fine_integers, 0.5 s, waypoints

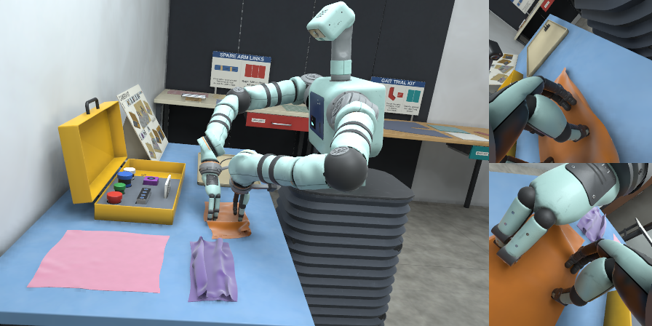R 422 216 13, 0 0 -100, -7 100 0, 36, tips 13 15 104, 18 63 105, 3 63 105. L 344 211 15, 0 0 -100, -6 100 0, 36, tips 13 -15 105, 18 -63 105, 4 -63 105. Base. Camera 453 1308 488, -9 -96 -28, -99 7 11
42159,21644,1270,-1031,31384,46,3624,1267,1455,10435,1795,6345,10479,339,6333,10502,34354,21126,1530,1010,-31387,-54,3568,1262,-1504,10469,1796,-6322,10538,373,-6342,10531,0,0,0

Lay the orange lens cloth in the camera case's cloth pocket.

42094,21636,989,-1046,31389,12,2489,1273,1953,10434,1794,5829,10468,344,5653,10488,34429,21178,1182,1009,-31382,-46,2001,1270,-2391,10472,1794,-5521,10540,375,-5544,10533,1,-1,1
